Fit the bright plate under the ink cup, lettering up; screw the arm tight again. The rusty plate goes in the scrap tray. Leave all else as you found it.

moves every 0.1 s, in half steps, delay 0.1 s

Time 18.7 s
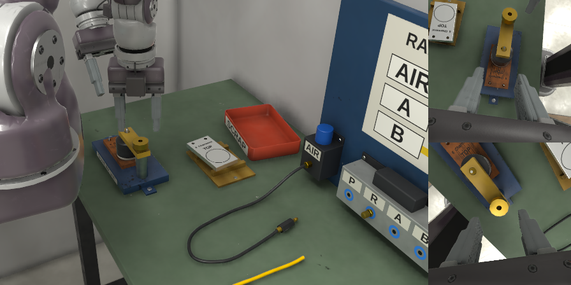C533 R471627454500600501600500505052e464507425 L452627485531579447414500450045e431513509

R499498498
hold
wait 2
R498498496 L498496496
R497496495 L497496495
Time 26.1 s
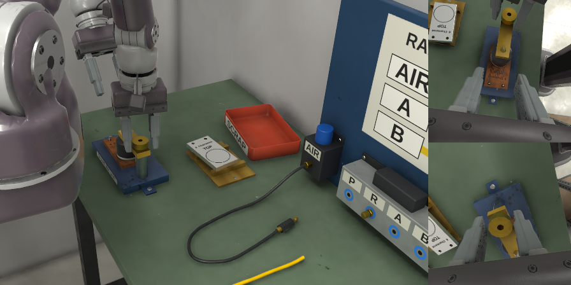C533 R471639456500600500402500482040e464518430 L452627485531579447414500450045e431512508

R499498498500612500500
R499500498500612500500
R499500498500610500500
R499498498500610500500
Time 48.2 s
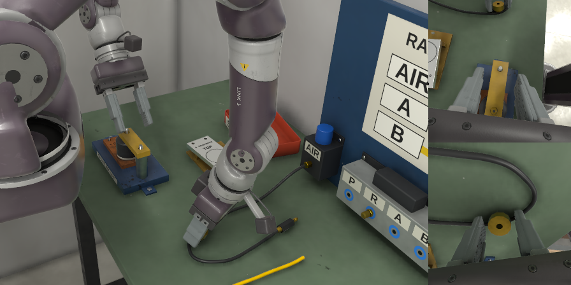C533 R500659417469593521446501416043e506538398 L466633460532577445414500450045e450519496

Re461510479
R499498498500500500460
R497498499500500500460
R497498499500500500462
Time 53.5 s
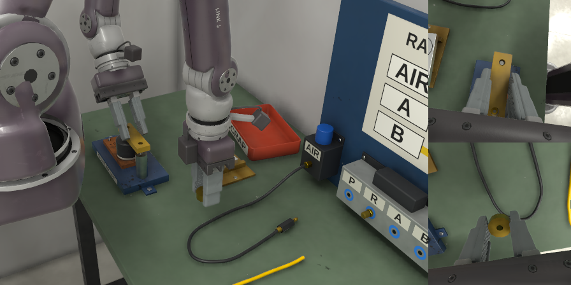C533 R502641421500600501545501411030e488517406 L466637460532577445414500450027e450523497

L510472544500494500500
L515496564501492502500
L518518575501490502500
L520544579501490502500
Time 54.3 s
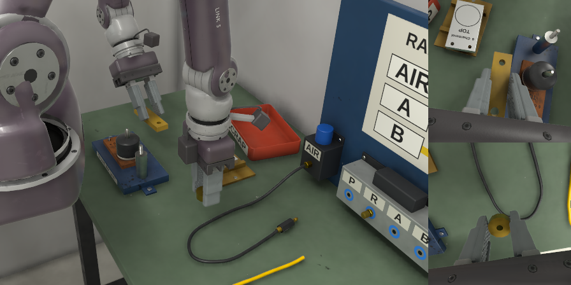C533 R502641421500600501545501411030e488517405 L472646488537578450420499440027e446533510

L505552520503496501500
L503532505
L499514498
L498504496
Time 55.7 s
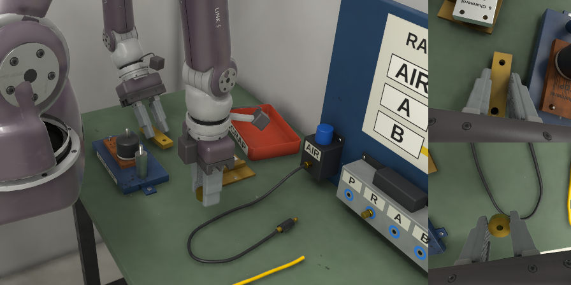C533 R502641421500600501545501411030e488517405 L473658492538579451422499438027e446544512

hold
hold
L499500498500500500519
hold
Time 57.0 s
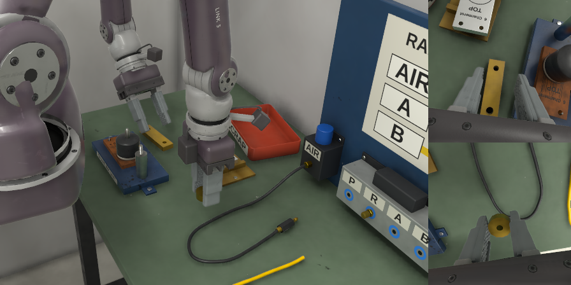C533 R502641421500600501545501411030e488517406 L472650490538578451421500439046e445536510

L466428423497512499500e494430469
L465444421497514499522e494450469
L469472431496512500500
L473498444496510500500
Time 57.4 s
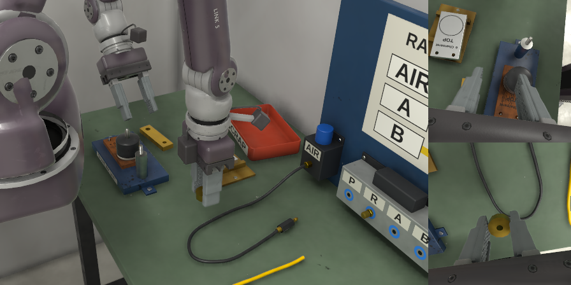C533 R502641421500600501545501411030e487518404 L465635474534577447416500446068e444520504

L482510462
L490512478499504498500
L496508491
L498504496
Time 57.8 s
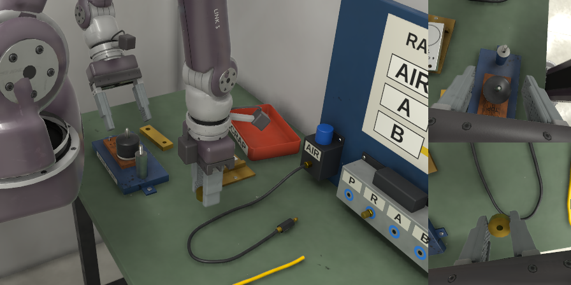C533 R502641421500600501545501411030e487518404 L462637467532576444414500450068e445523503

hold
hold
hold
L499508498
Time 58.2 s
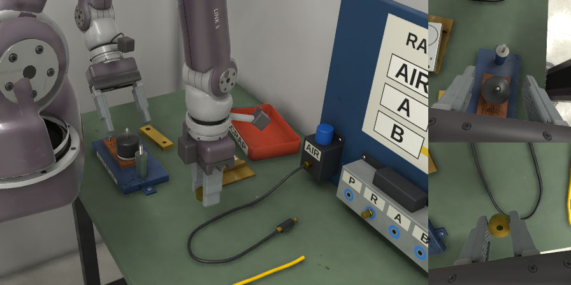C533 R502641421500600501545501411030e487518404 L462637467532576444414500450068e445524504

L498520496
L498534496
L501546497
L499544498
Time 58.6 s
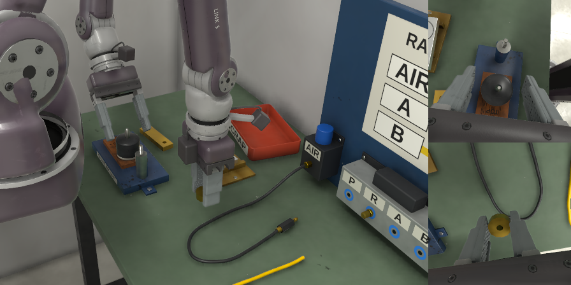C533 R502641421500600501545501411030e487518404 L462645467532576444413500450068e446531505

L499536498500500500500
L499522498
L499510498
hold
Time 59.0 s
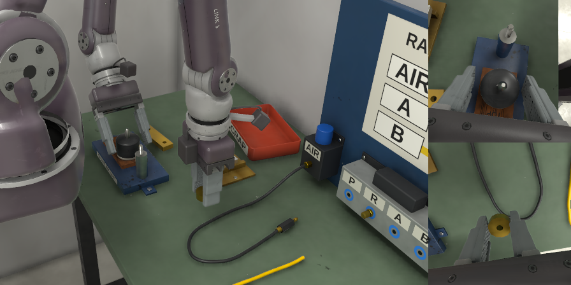C533 R502641421500600501545501411030e487518404 L462650467532576443413499450068e447537506

L499500498
L499500498500500500460
L499498498500500500460
L499498498500500500460
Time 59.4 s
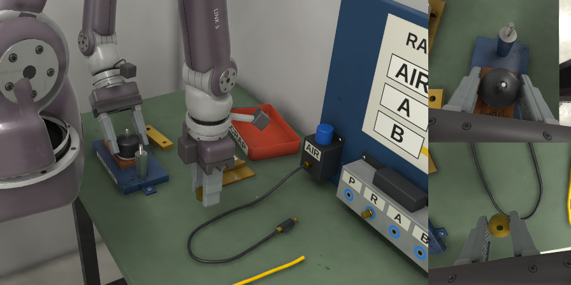C533 R502641421500600501545501411030e487518404 L462651467532576443413499450048e447538506

L498498496500500500490
L498498496500500500490
L499498498502500499490
hold
hold
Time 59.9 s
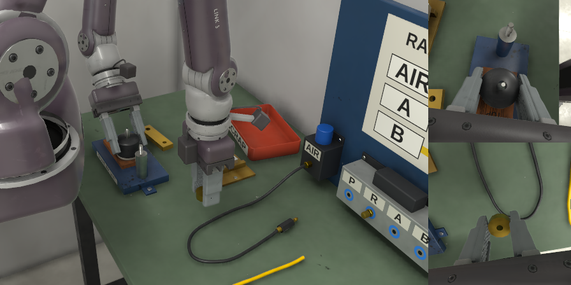C533 R502641421500600501545501411030e487518404 L462651467532576444413500450048e447537506

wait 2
L499492498
L500484500
L506474508500498500500
L517466521500496500500
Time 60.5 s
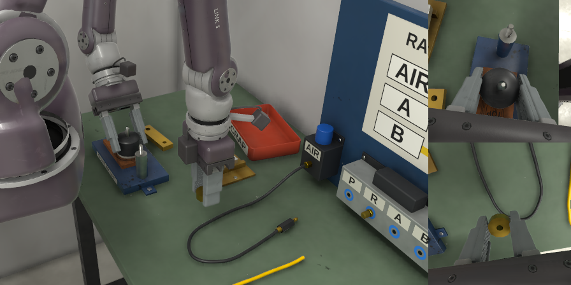C533 R502641421500600501545501411030e487518404 L462649467532576444414500450048e446534506

L531468543500492500500
L544478561498490501500
L554490572500488500500
L556502575500488500500
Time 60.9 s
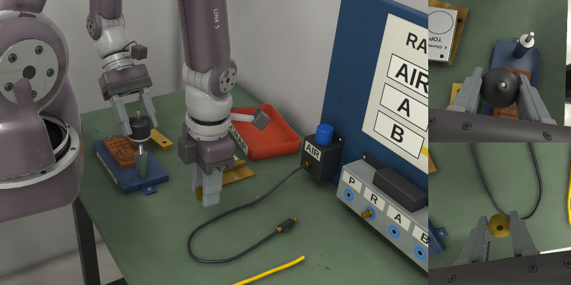C533 R502641421500600501545501411030e487518404 L468644476535576445416499446048e447530507

L557516577500488500500
L557528577502486499500
L552534573501486497500
L546536564501488497500
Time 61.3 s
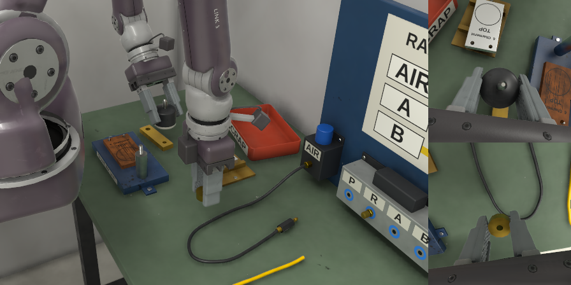C533 R502641421500600501545501411030e487518404 L481647493539576448421498438048e449535510

L534530548502490499500
L523518529
L510506513
L502500504502498499500
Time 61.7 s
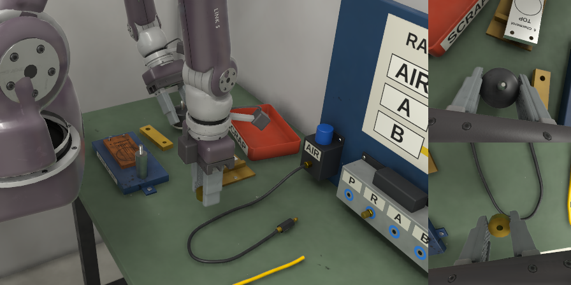C533 R502641421500600501545501411030e487518404 L489654504542576451425499433048e451545512

hold
hold
hold
L499498498
L499504498
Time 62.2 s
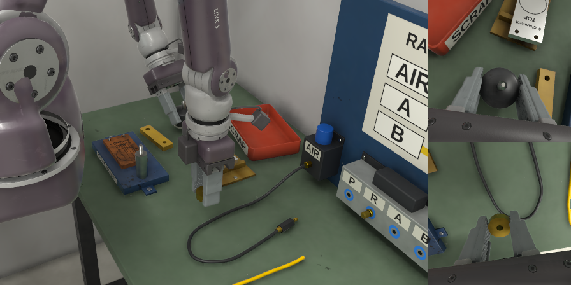C533 R502641421500600501545501411030e487518404 L489655504543576452426499433048e450545512

L498508496
L498508496
L499508498
L499506498
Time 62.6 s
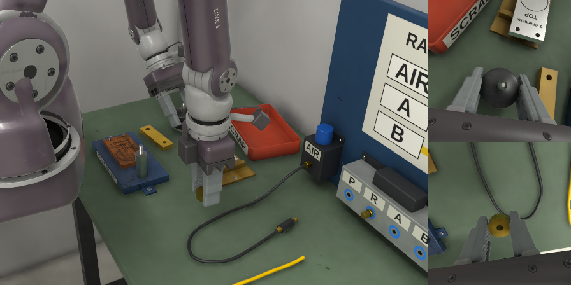C533 R502641421500600501545501411030e487518404 L489656504543576452426499433048e450547512

hold
hold
hold
L501498497500500500520
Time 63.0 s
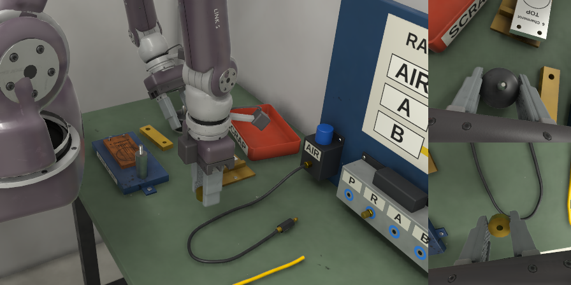C533 R502641421500600501545501411030e487518404 L489658504543576452426499433048e450548512

hold
hold
hold
L498492496
L498482496
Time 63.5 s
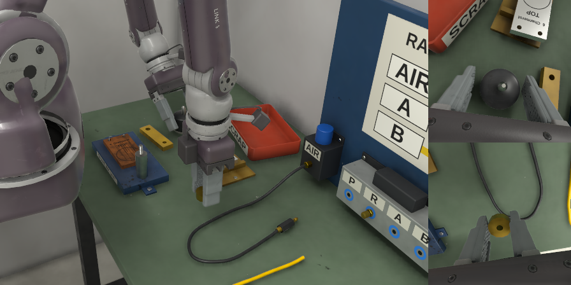C533 R502641421500600501545501411030e487518404 L489658504543576452426499433068e451548512

L499464498
L499442498
L492430493500502500500
L482432482500504500500
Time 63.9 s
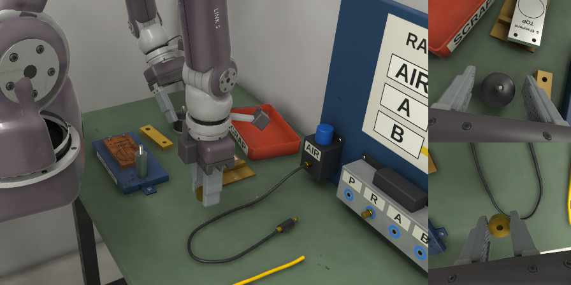C533 R502641421500600501545501411030e487518404 L489649504543576452426499433068e450537511

L467446463500506500500
L448466443501510502500
L434486427501514502506
L428504419501516502500
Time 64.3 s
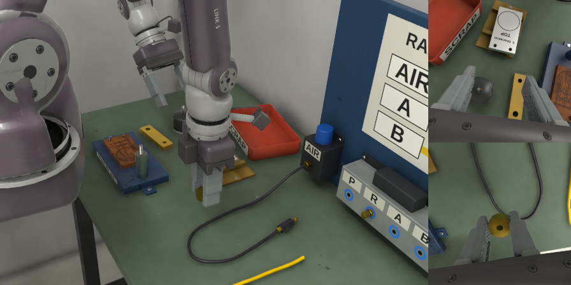C533 R502641421500600501545501411030e487518404 L481639496540577451423500437068e446527508

L427518417501516502500
L426528418501516502500
L433530425501514502500
L447524441501512502500
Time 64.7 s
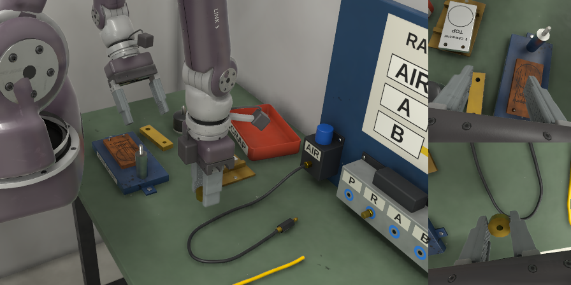C533 R502641421500600501545501411030e487518404 L467642481535578448417500444074e444528507

L464516462
L481508478501504502500
hold
hold
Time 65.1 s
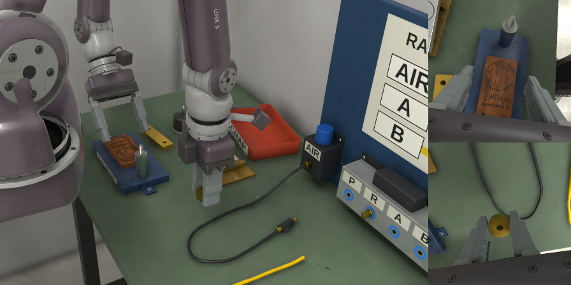C533 R502641421500600501545501411030e487518404 L459646472531578446414500449074e442532507

hold
L498504496
L496510497
L497520499
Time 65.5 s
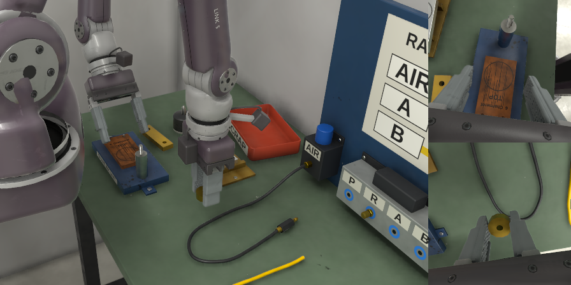C533 R502641421500600501545501411030e487518404 L459647472531578446414499450074e443533507

L497528499
L499528498
L499522498
L499512498
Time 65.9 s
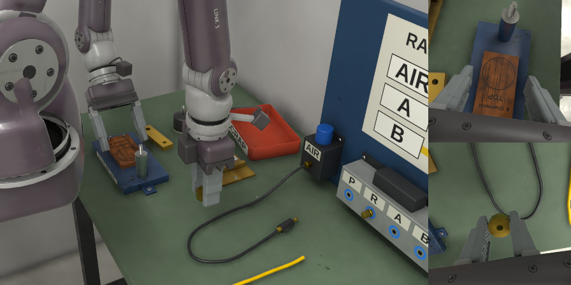C533 R502641421500600501545501411030e487518404 L459653472531578446414499450074e443539508

L499504498
hold
L499500498
L499500498500500500460
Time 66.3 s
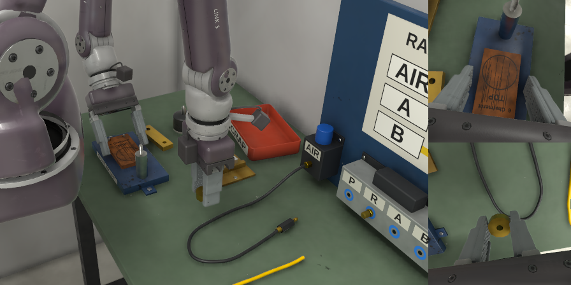C533 R502641421500600501545501411030e487518404 L459654472531578446414499450074e443540508

L499498498500500500460
L499498498502500499460
L499498498502500499490
L499498498500500500490
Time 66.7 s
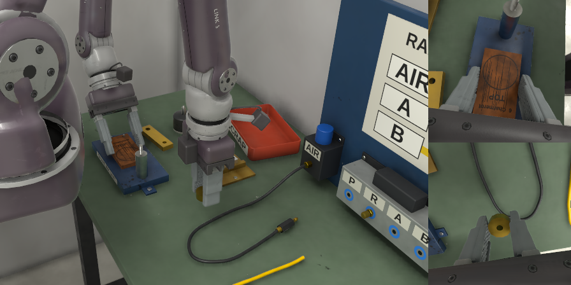C533 R502641421500600501545501411030e487518404 L459655472531578446414500450056e443540508

L499498498500500500490
hold
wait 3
L499486498
L502472499
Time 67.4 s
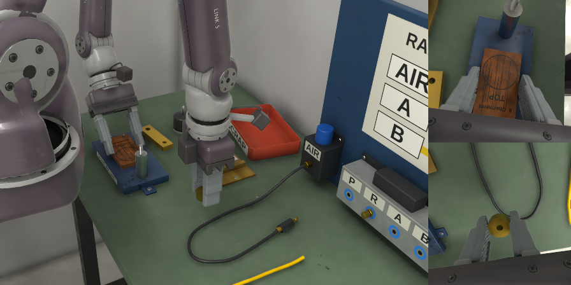C533 R502641421500600501545501411030e487518404 L459654472531578446414499450056e443539508

L514452502
L530438508500498500500
L557438517
L580452524500496500500
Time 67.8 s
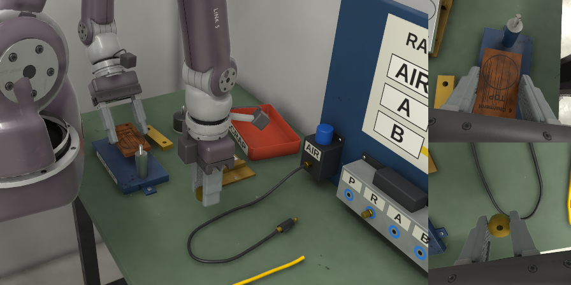C533 R502641421500600501545501411030e487518404 L462646473531579447414499449056e444531506

L594472530499494498500
L598488533499494498500
L600494532499494498500
L600494534501494497500
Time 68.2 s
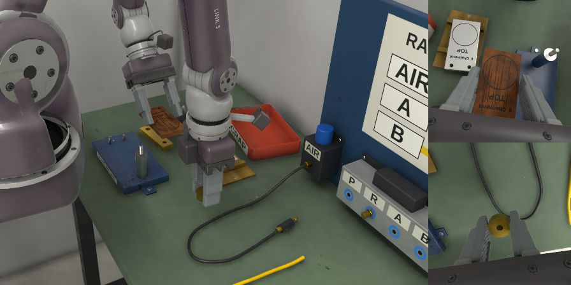C533 R503641421500600501545501411030e487518404 L481640479532579447416499446056e454526501

L600494534501494497500
L600496534500492500500
L600502534500492500500
L600510534501494497500
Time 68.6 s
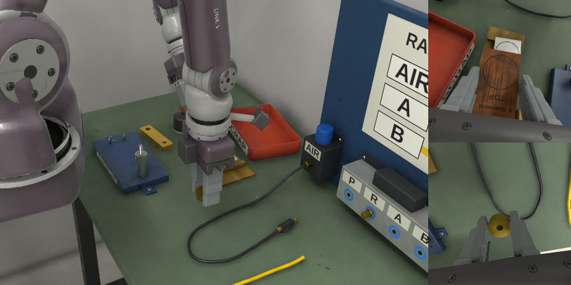C533 R502641421501600501545501411030e487518404 L505640488534579449418498442056e464532498

L600520534501494497500
L596526534501492497500
L582524528
L561518522501496497500
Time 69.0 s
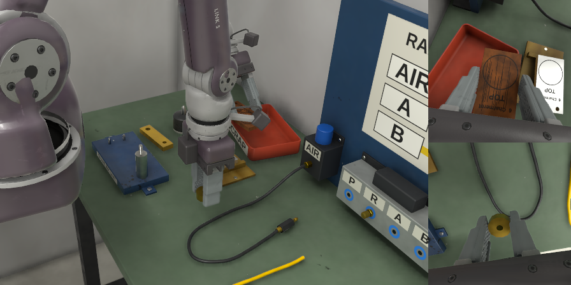C533 R503641421500600501545501411030e487518404 L526645495537578450421498439056e471548496

L537510513502496499500
L516504506
L504498503
hold
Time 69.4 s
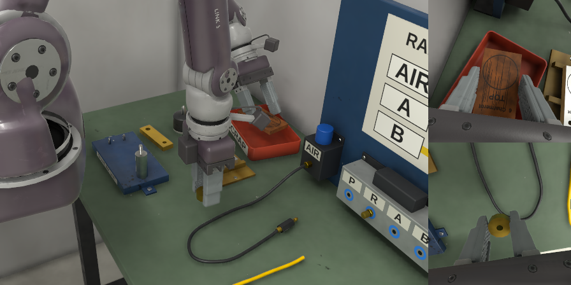C533 R502641421500600501545501411030e487518404 L533648497537579451422498438056e472553495

hold
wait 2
L496498500
L495500503
L496508502
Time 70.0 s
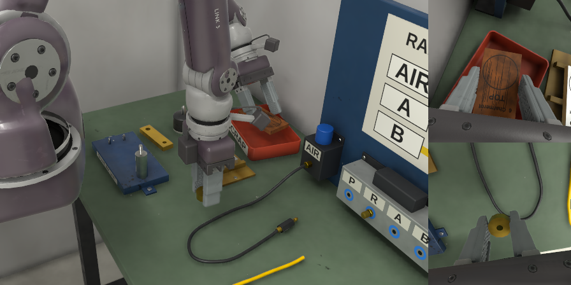C533 R502641421500600501545501411030e487518404 L534648498538579451422499438056e472554496

L498516501
L497524499
L497528499
L497526499
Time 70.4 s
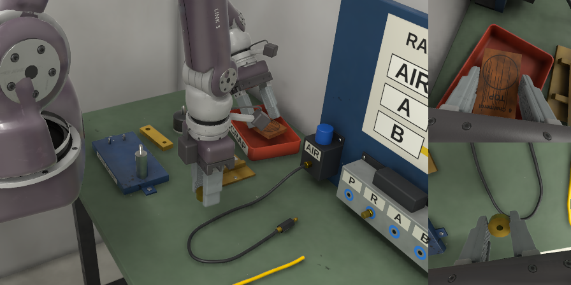C533 R502641421500600501545501411030e487518404 L533653498538579451422499438056e471561496

L499522498501502497500
L499512498
L496502497500500500500
hold
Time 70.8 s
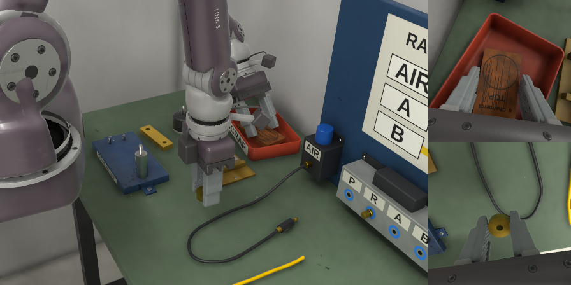C533 R502641421500600501545501411030e487518404 L533658498538578451421500438056e471565495

L498496496
L499496498
hold
L499496498500500500510
